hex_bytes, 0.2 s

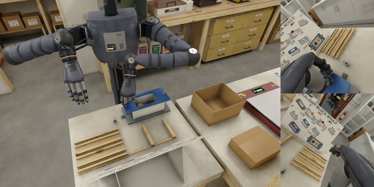R -266 492 574, 1 100 0, 36 0 -93, 96, tips 15 -22 117, 21 117 118, 4 117 119, -12 117 115, -28 113 96. L -104 663 671, -5 100 -2, 15 2 99, 9, tips 16 -34 125, 24 -58 126, 6 -58 125, -10 -42 56, -22 -42 51. Base. Camera 774, -3 67 74, 100 4 0

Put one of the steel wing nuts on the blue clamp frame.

8008008008008008000008008008008008008008008008008008008008008008008017FC7E9800800800E087FE84780D8087BC8098007C5808800800800800800800800800800
